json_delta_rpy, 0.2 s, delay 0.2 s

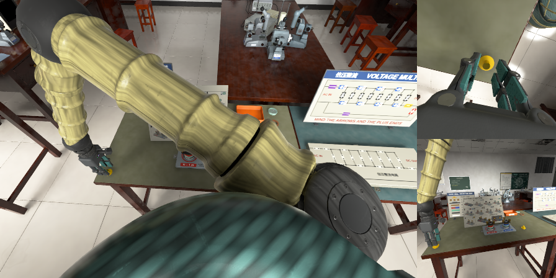R 738 91 36, -1 -1 -100, -75 66 0, 34. Base. Head -38 54. Camera 108 -45 833, 47 -36 -81, -62 -79 0

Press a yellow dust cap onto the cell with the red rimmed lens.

{"arm": {"position": {"x": -1.1, "y": 0.1, "z": -1.1}}}
